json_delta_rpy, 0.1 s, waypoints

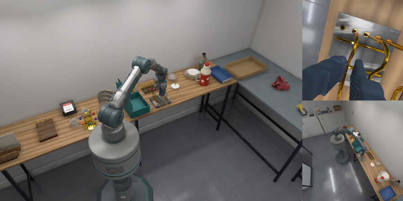R 577 -382 908, -1 0 -100, 92 39 -1, 11. Base. Camera -983 -197 2283, 73 -4 -68, -7 -100 -1

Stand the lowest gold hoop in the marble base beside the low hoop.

{"arm": {"position": {"x": -16.1, "y": 17.3, "z": 80.1}, "rotation": {"roll": -3.7, "pitch": 2.7, "yaw": 7.1}, "grip": 0.22}, "base": {"forward": 0.0, "left": 0.5, "turn_left": 0.0}}
